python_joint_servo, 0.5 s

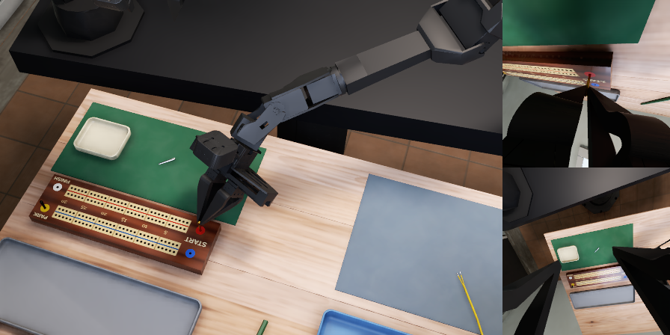R joints 48 -1 79 0 103 51, 289 -213 1116, -3 -2 -100, 4 100 -2, 66. L joints 59 53 50 -40 35 53, 492 -98 899, 68 -40 -62, 50 86 -2, 3. Camera 932 112 1754, -53 -15 -83, -24 97 -3
right.servo_j([0.840, -0.011, 1.384, 0.007, 1.801, 0.884])
right.gripper.move(0.066)
left.servo_j([1.025, 0.927, 0.872, -0.692, 0.613, 0.931])
left.gripper.move(0.003)

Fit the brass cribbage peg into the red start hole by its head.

left.servo_j([1.024, 0.932, 0.872, -0.686, 0.609, 0.924])
left.gripper.move(0.000)
